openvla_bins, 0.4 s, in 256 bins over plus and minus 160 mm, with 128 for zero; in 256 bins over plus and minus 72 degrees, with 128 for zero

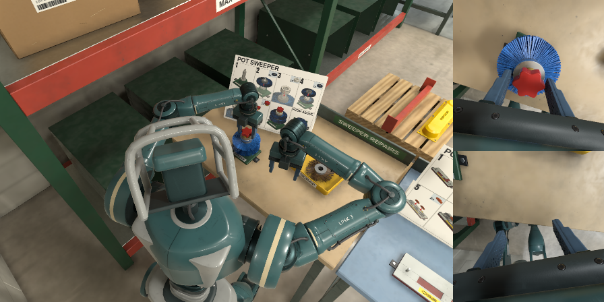R 198 75 1059, 1 63 77, 92 31 -26, 76. L 83 -77 1252, 1 63 78, 83 43 -36, 55. Base. Camera 1064, -2 -63 -78

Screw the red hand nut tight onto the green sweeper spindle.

128 128 128 128 128 128 176 129 128 128 127 75 63 127 128 128 128
